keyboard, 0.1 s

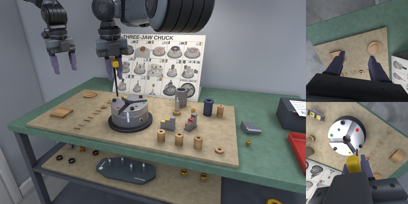R -133 206 646, 1 100 2, -93 2 -36, 22. L -368 222 802, 0 100 0, 69 0 73, 62. Base. Camera 382, -1 43 90, 100 2 0

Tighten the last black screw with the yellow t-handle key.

R> a3 f1 s3 x5
